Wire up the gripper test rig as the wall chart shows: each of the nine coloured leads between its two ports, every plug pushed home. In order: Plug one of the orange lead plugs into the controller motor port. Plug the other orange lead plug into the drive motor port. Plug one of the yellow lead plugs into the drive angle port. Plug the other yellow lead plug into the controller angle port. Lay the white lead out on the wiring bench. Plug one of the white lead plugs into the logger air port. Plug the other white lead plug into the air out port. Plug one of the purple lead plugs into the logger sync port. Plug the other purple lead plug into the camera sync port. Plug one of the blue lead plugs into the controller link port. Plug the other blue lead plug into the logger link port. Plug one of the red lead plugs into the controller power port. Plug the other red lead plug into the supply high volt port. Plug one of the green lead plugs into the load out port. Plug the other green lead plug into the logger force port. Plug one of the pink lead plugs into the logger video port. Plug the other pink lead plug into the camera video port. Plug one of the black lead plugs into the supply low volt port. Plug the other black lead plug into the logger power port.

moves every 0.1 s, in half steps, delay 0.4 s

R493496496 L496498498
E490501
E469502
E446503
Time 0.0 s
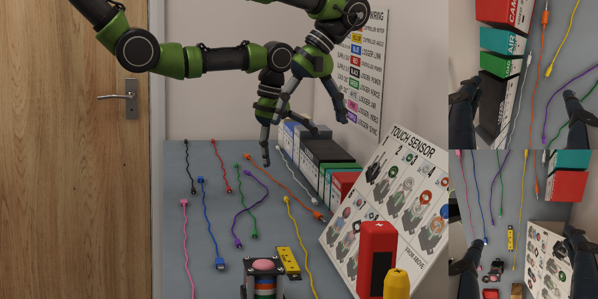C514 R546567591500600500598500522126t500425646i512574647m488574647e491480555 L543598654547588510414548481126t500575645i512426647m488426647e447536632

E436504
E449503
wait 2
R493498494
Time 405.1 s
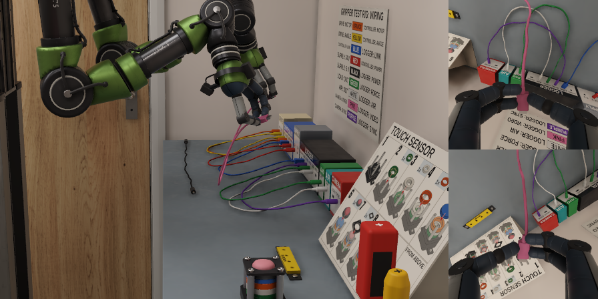C514 R521569592552584515526468591009t500486628i512511630m488513631e421551575 L530569665539591488483520596009t500514627i512489629m488486630e433547676

R504490521502494498500t500506498i500495498m500494497
L498498498
Rt500506497
Rm500493497
hold
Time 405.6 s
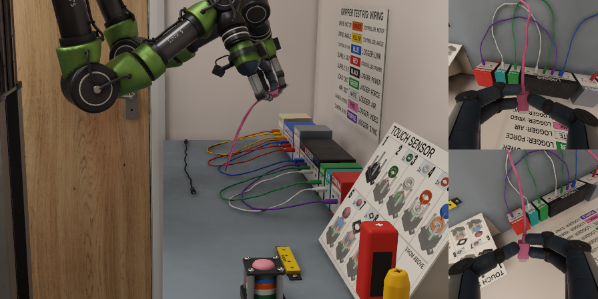C514 R527560612553581525508466594009t500486628i512511630m488513631e431550581 L535565669533594491493512599009t500514627i512489629m488486630e440544675

hold
R496504502e504506502 L498506500e502506500
R496516500e504518502 L498516500e502516500
R498532500e504532502 L498532500e502532500
R498546500e502544500 L498546500e502544500
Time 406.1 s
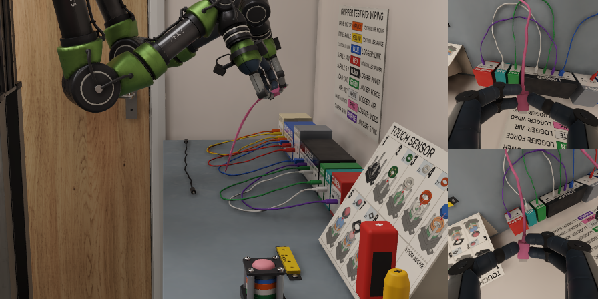C514 R527560613553581527507465593010t500486628i512511630m488513631e431550581 L535565669533594492493511599009t500514627i512489629m488486630e440544675

R498560500e500552500 L498560500e500552500
R498566500e498556500 L498566500e498556502
R498564500e498556500 L496564502e500556500
R496560500e500556500 L496558502e500556500
R496556500e502556500 L496556500e502556500
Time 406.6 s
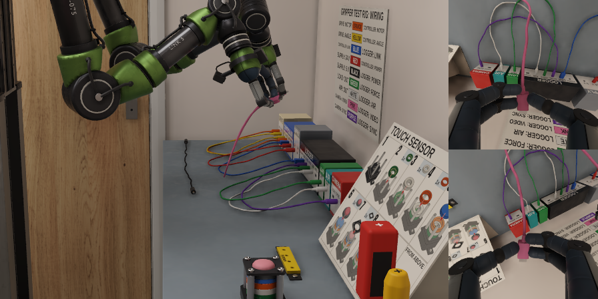C514 R527565613553581527507465593010t500486628i512511630m488513631e431554581 L535570669534594492493511599009t500514627i512489629m488486630e440548675

R496556500e502556502 L498556500e502556500
R498552500e504556502 L498552500e504556498
R498556500e504556502 L498556500e504556500
R498554500e504556502 L498554500e504556500
R498554500e504556502 L498554500e504556500
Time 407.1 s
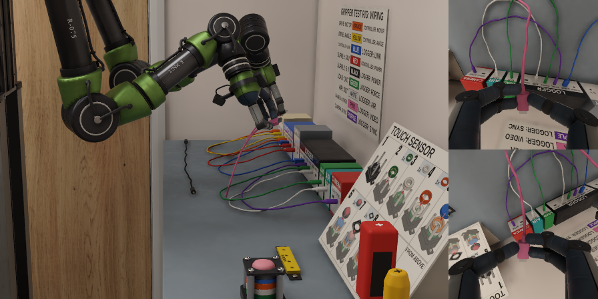C514 R527578613553581527507465593010t500486628i512511630m488513631e430565580 L535583669534594492492511599009t500514627i512489629m488486630e439560675

R498554500e504556502 L498554500e504556500
R498554500e504556502 L498554500e502556500
R498556500e504556502 L496556500e502556500
R498552500e504556502 L496552500e504556500
R498544500e508556505 L498544500e506554499
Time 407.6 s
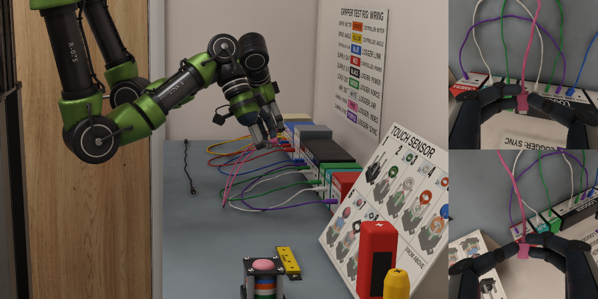C514 R527589613553581527507465593010t500486628i512511630m488513631e430577581 L535594669533594492493511599009t500514627i512489629m488486630e440571675

R498532500e508544505 L498532500e508542499
hold
hold
hold
hold
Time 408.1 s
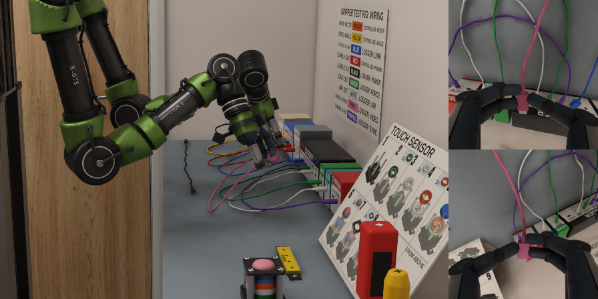C514 R527599613553581527507465593010t500486628i512511630m488513631e431588581 L535605669533594492493511599009t500514627i512489629m488486630e440582675

hold
R497500510 L502500500502502504500
R496500518502500500500 L508500501503506510500
R495500528504498498500 L516502502506510517500
R493502531506498499500 L524510500507514525500
R493502531 L534524502511514531500
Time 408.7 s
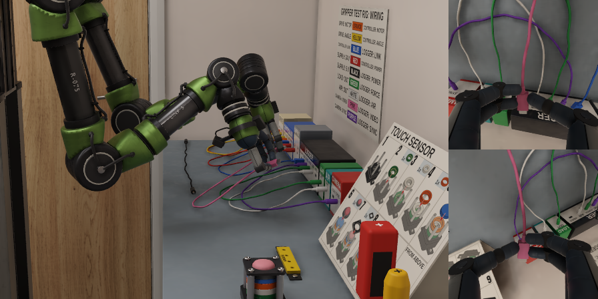C514 R527601613553581527507465593010t500486628i512511630m488513631e431591581 L535606669533594492493511599009t500514627i512489629m488486630e440586675

R493502527504498498500 L540538500510512535500
R496502520 L542552502511508533500
L542562502507506529500
R498500504502500500500 L540562504506502521500
L538554504503500514500
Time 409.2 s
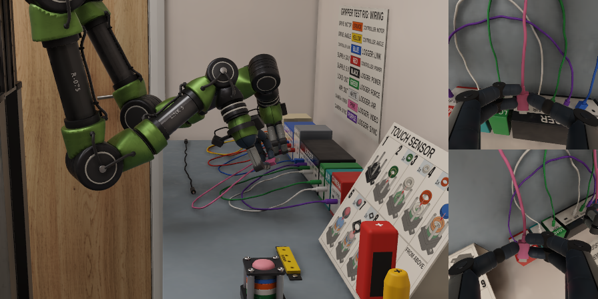C514 R527601618553580529506463593010t500486628i512511630m488513631e431591582 L538608669521598494498507600009t500514627i512489629m488486630e448582673

L534540504503500508500
L530526503502500504500
L524514502
L516506502
L508502501
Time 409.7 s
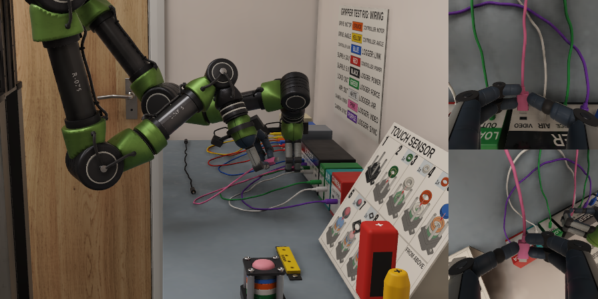C514 R527601620553579530505461592010t500486628i512511630m488513631e431591582 L547619669502600499501501600009t500514627i512489629m488486630e461573671

hold
hold
hold
hold
L502498500498500502500
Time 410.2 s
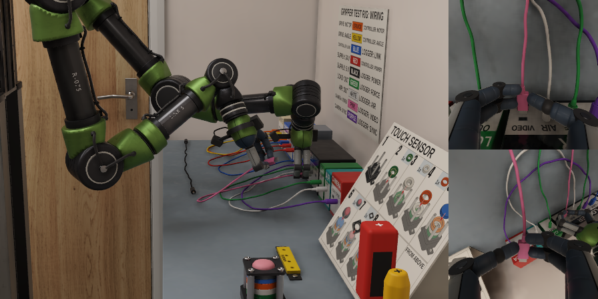C514 R526601620553579530505461592010t500486628i512511630m488513631e431591582 L551623670499600499501501600009t500514627i512489629m488486630e467569670

L504498500496500502500
L510498501494502503500
L510500501492502503500
L514498501
L512498501496500502500
L512498501
L512498501
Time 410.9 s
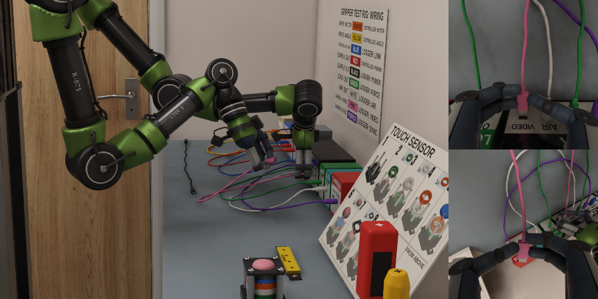C514 R526601620553579530505461592010t500486628i512511630m488513631e431591582 L552623670499600498501502600009t500514627i512489629m488486630e468568670

L514498501
L516498502
L518498502
L518496502
L518496502
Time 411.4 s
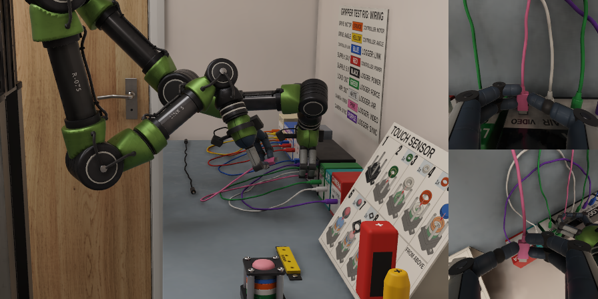C514 R526601620553579530505461592010t500486628i512511630m488513631e431591582 L555623670497600495502505600009t500514627i512489629m488486630e471565671

hold
hold
L510496501
hold
hold
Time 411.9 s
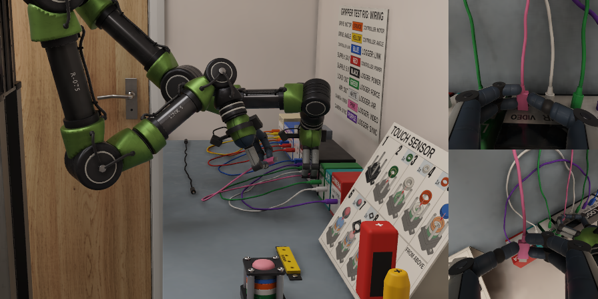C514 R526601620553579530505461592010t500486628i512511630m488513631e431591582 L557623670497600495501505600009t500514627i512489629m488486630e474562671

hold
L502498500
L496498500
L494498499
L494498499
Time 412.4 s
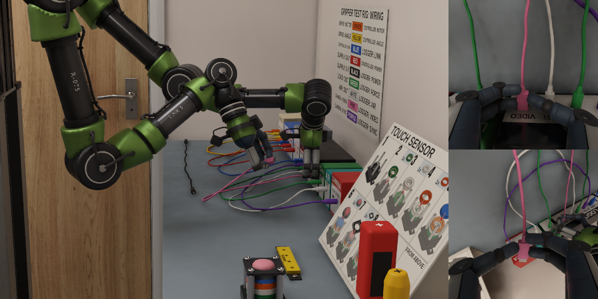C514 R526601620553579530505461592010t500486628i512511630m488513631e431591582 L557623670497600495502505600009t500514627i512489629m488486630e474562671

L494498499
hold
Lt500494498i500505498
hold
Lm500507497
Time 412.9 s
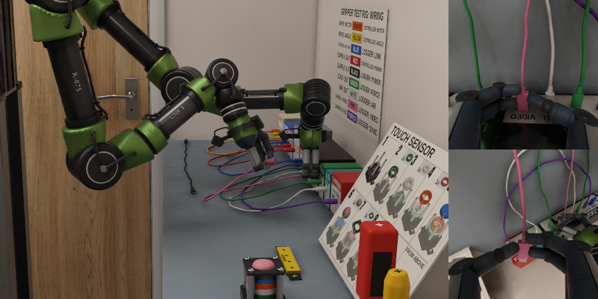C514 R527601620553579530505461592010t500486628i512511630m488513631e431591582 L557623670497600495502505600009t500514627i512489629m488486630e473563671

Lt500492496i500506497m500508497
hold
L494494499t500495498i500503498m500505498
L490486499t500502500i500496500m500499499
R504500500496498502500 L476472498502500500500t500506502i500492501m500495500
R510500501492494503500 L458458498504500496500t500506502i500491501m500495500
R524504502483486508500 L439452510505496492500t500505502
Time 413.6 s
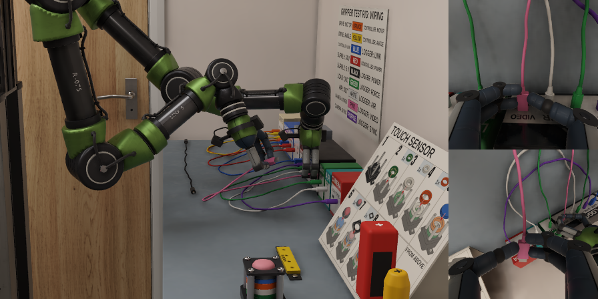C514 R527601620553579530505461592010t500486628i512511630m488513631e431591582 L557623670497600495502505600009t500514627i512490630m488486630e473563671

R538506504476478514500 L423452526505492488500
R552510507468470521500 L420456558504482482500t500501500i500499500
R559512508465464529500 L421464586502474478500
R561516508462462532500t500507496i500494497 L428470613501468474500
R561518508464464536500t500508495i500493496m500492496 L434474628499464474500
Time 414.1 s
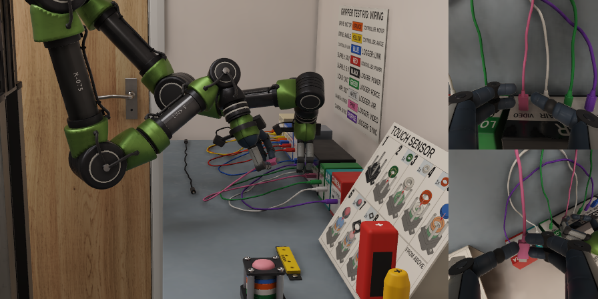C514 R528602620551581529503465594010t500486628i512511630m488513631e433591583 L552618670499600496501504600021t500520629i512482630m488482631e467568671

R557528508468468537500t500509495i500492496m500491496 L439476638497462474500
R554540506472476537500m500491495 L443476639498460476500
R550556505478484534500 L448478631498462480500
R546566503483492530500 L454480616500466482500
R544566503488496523500 L462486591501474486500
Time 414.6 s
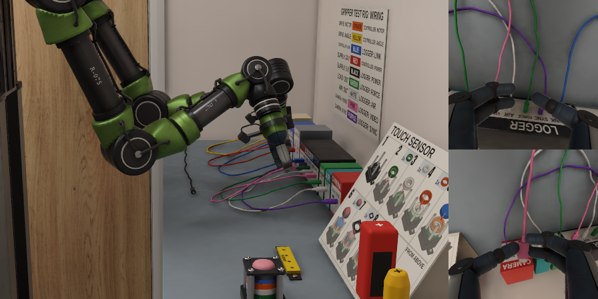C514 R539605622528594518485486598009t500486628i512511630m488513631e450584592 L538611687515599498485504599023t500521629i512481630m488481631e450581678

R542558502490498515500 L473488564501482490500
R538544504495500510500 L482494536
R532530501 L490494517
R524516500 L495498506502498500500
R516506500
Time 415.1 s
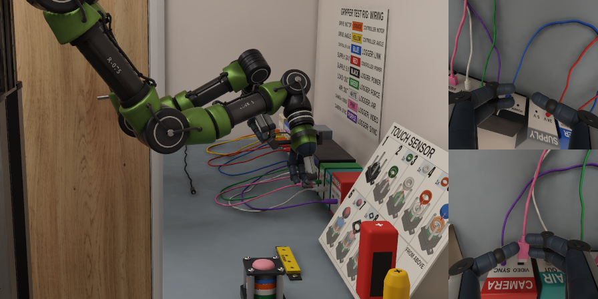C514 R549616623504600505476496597009t500486628i512511630m488513631e466574599 L529607712529596502463509592023t500521629i512481630m488481631e440586687

R508502499t500506497i500495497m500493497 L498498498
hold
hold
hold
hold
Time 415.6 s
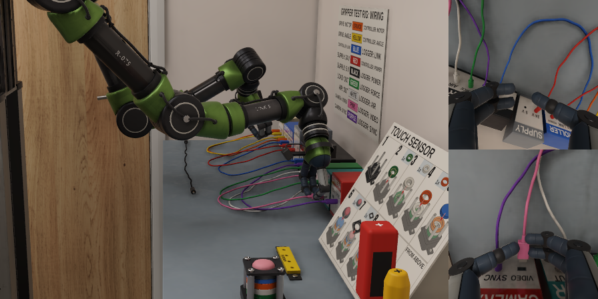C514 R556623623499600503476497597009t500486628i512511630m488513631e474568601 L527606717531595504459509591023t500521629i512481630m488481631e439587688

hold
hold
R498498496 L498498498
L498498496
hold
R496498498
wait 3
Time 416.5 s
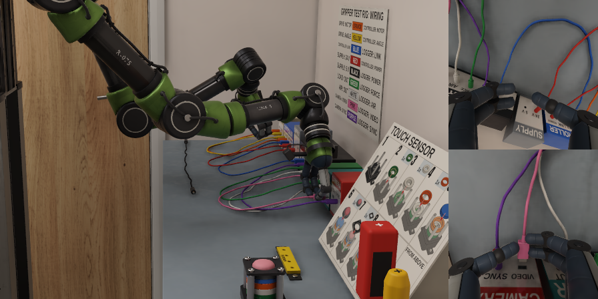C514 R556623623500600503476497597009t500486628i512511630m488513631e474568601 L527606717530595504459509591023t500521629i512481630m488481631e439587688

hold
R502498500498500500500
R506498501
R510498501496500500500
R510498501494500499500
R510500501
R512498501
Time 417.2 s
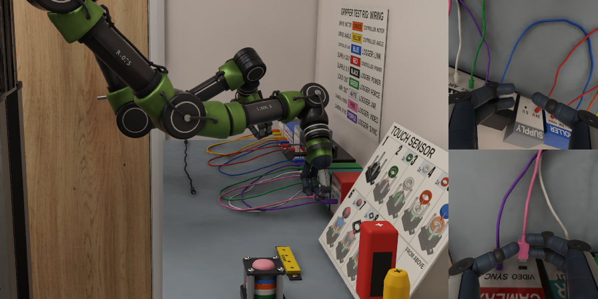C514 R556623623500600502476498597009t500486628i512511630m488513631e474567601 L527606716530595504459509591023t500521629i512481630m488481631e439587688

R512498501
R512498499
R514496499500500500500
R516496500
R518496502t500508496i500494497m500492496
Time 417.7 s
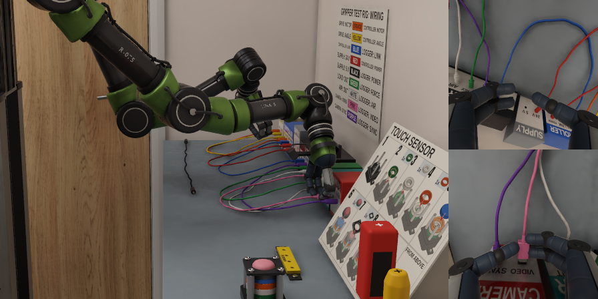C514 R559623624500600499476501597009t500486628i512511630m488513631e476565603 L527606716530595504459509591023t500521629i512481630m488481631e439587688

R518498502t500509495i500493496m500491495
R518496502i500492496
hold
hold
hold
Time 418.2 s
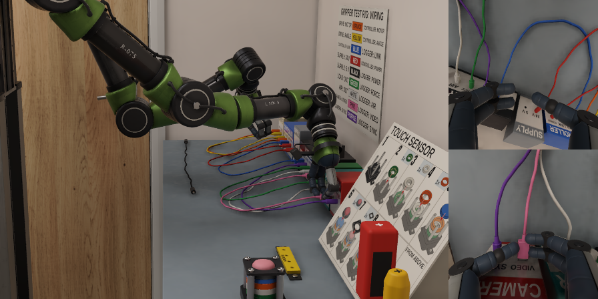C514 R560623624499600499476501597009t500486628i512511630m488513631e479562604 L526606716531595504459509591023t500521629i512481630m488481631e439586688

L498498500
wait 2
R502498500
R496498500
R494498499
R492500499
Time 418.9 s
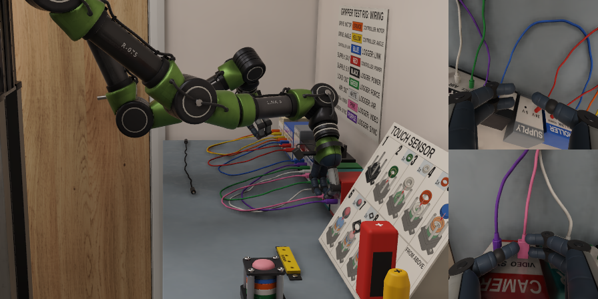C514 R562623624499600499476501597009t500486628i512511630m488513631e480560604 L527606716531595504459509591023t500521629i512481630m488481631e439586688

hold
hold
R494498499
hold
hold
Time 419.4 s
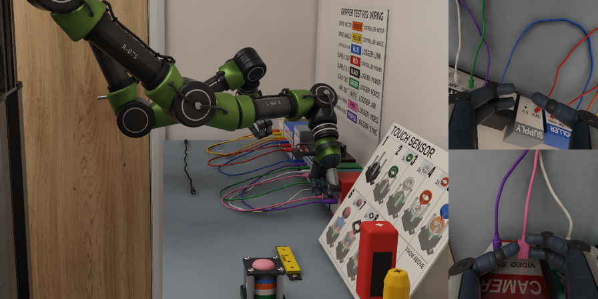C514 R561623624500600499476501597009t500486628i512511630m488513631e479562604 L527606716530595504459509591023t500521629i512481630m488481631e439586688

R492492499i500493497
R488486499t500506497i500496498m500494497 Lt500499500i500501500m500501500
R476472498t500499500i500503500m500500499
R460462496t500495502i500507501m500505500
R445456492t500492502m500506500
R437456491t500495502i500506501
R443466492502500500500
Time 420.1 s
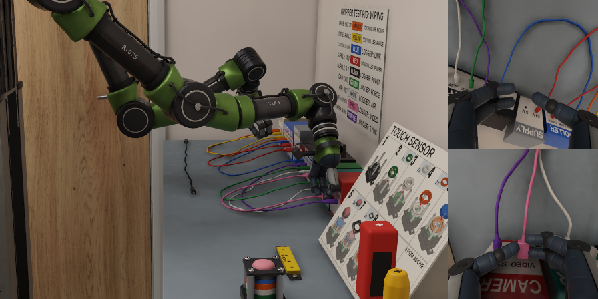C514 R561622624499600499476501597007t500488627i512510629m488513631e478563603 L527606717530595504459509591022t500520629i512481630m488481631e438587688

R452478493
R470488495
hold
hold
hold
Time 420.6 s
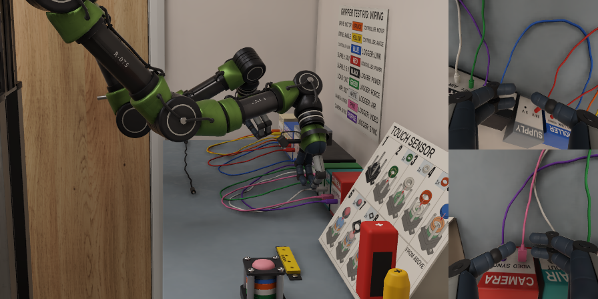C514 R551614623500600500476500597020t500481630i512518631m488518631e469571601 L527606716530595504459509591021t500520629i512481630m488482631e439587688

hold
R498496500 L498496498
R498486500e502488500 L498488498e504488500
R498474500e502474500 L498474498e504474500
R498458498e502458500 L498458498e502458500
R498446498e502448500 L498446500e504448500
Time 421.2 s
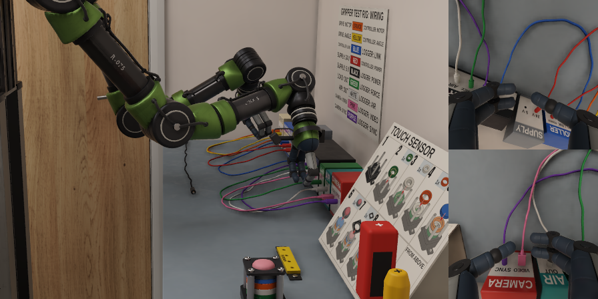C514 R548614622500600500476500597021t500481630i512518631m488518631e468572600 L527606716530595504459509591021t500520629i512481630m488482631e439587688

R498434498e504442500 L498434500e508442501
R498432498e504442502 L498432500e508442501
R498438498e504442500 L498436498e506442501
R498442498e502442500 L498442498e504442500
R498444498e502442500 L498442498e502442500
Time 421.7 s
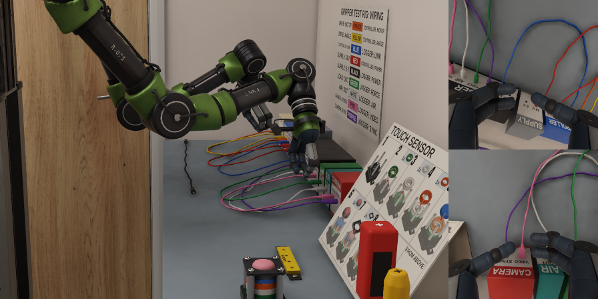C514 R548606623500600500476500597021t500481630i512518631m488518631e468565600 L527598716530595504459509591021t500520629i512481630m488482631e439579688

R498442498e502442500 L498442498e502442500
R498440500e502442500 L498440498e504442500
R498444500e502442500 L498444500e502444500
R498444500e502442500 L498444500e502444500
R498444498e502442500 L498444500e502444500
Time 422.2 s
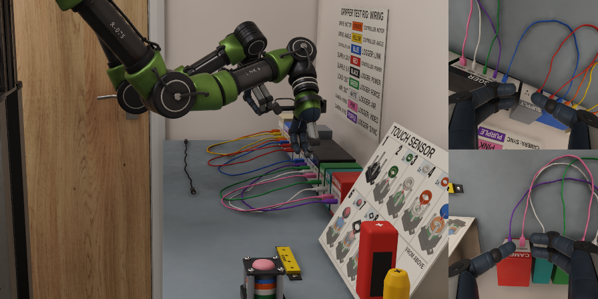C514 R548594622500600500476500597021t500481630i512518631m488518631e468554600 L527586716530595504459509591021t500520629i512481630m488482631e439568688

R498444498e502442500 L496444498e502444500
R496442498e502442500 L496442498e502444500
R496444498e502442500 L496444498e502442500
R496442498e502442500 L498442498e504442500
R498444498e502442500 L498442498e504442500
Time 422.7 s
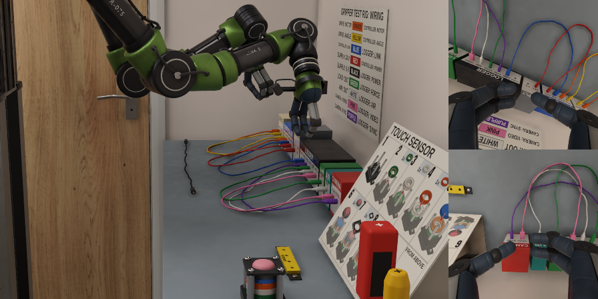C514 R548584623500600500476500597021t500481630i512518631m488518631e468545600 L527576717530595504459509591021t500520629i512481630m488482631e439559688

R498448500e502442500 L498448498e502444500
R498460500e500446500 L498458498e498448500
R498474500e500462500 L498474500e498464500
hold
hold
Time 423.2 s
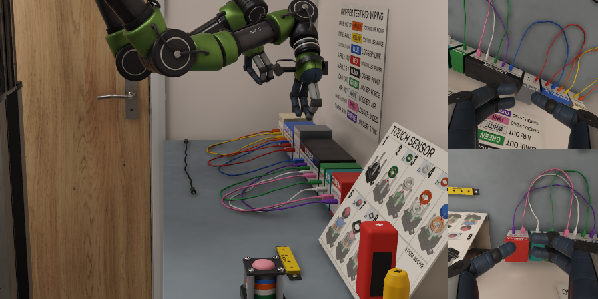C514 R548573622500600500476500597021t500481630i512518631m488518631e468534600 L527565716530595504459509591021t500520629i512481630m488482631e439548688

R498496498
hold
hold
B500501500
B500508500
B500520500
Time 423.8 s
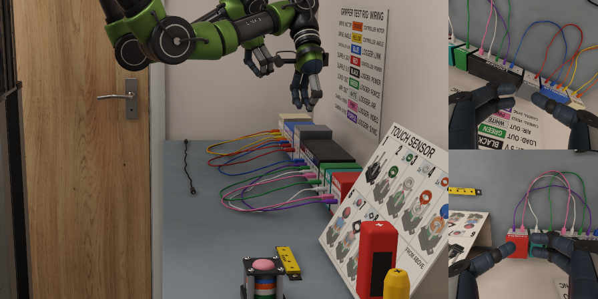C514 R548569623500600500476500597021t500481630i512518631m488518631e468527600 L527561717530595504459509591021t500520629i512481630m488482631e439542688

B499532500
L497502512 B499542500
B499550500
B500556500
B499558500
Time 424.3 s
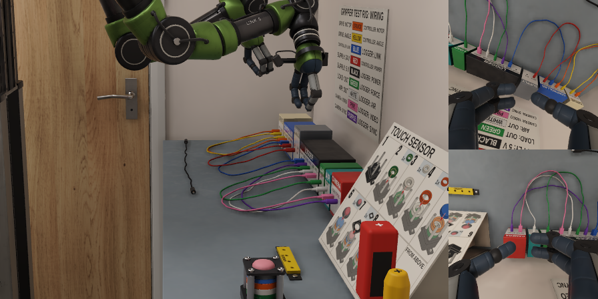C514 R548569626500600501476499597021t500481630i512518631m488518631e468527604 L527561720530595505459509591021t500520629i512481630m488482631e438542691

B499557500
B499554500
B500549500
B500540500
B499530500
